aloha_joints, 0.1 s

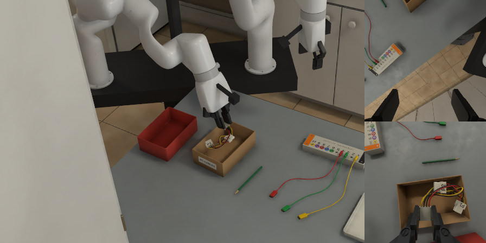R joints 34 36 11 82 -10 41 6, 588 153 126, 28 25 -93, 67 -74 0, 22. L joints -52 -15 31 118 9 75 -97, 461 444 241, 1 -1 -100, -96 -28 -1, 89. Camera 1991 120 1318, -76 -5 -65, 1 100 -10
[-0.903, -0.262, 0.549, 2.059, 0.154, 1.300, -1.699, 1.00, 0.599, 0.629, 0.188, 1.425, -0.166, 0.718, 0.103, 0.25]

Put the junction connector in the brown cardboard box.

[-0.903, -0.263, 0.549, 2.060, 0.154, 1.300, -1.700, 1.00, 0.600, 0.661, 0.180, 1.466, -0.176, 0.647, 0.111, 0.15]
